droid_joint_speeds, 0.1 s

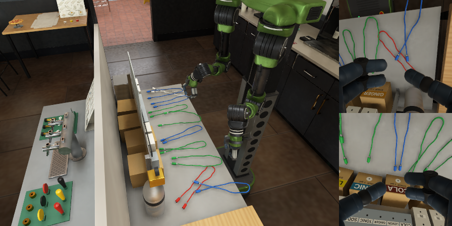R joints -42 -16 132 -47 -111 -83, 351 -99 327, 24 8 -97, -36 93 -2, 23, tips 0 -21 129, 12 20 130, -12 20 131. L joints 39 -10 134 -17 -99 -147, 308 423 350, -1 -18 -98, 20 96 -18, 23, tips 0 20 129, 12 -19 131, -12 -19 130. Torso joints 816. Base. Camera 761 1021 1229, -18 -73 -66, -97 26 -2

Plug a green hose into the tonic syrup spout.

[0.01, 0.01, -0.01, 0.00, 0.00, -0.01, 0.82, 0.000, 0.000, 0.000, 0.000, 0.000, 0.000, 0.000, 0.000, 0.000, 0.00, 0.01, -0.02, 0.00, 0.00, 0.00, 0.82, 0.000, 0.000, 0.000, 0.000, 0.000, 0.000, 0.000, 0.000, 0.000, 0.000, 0.015, 0.011, 0.00]
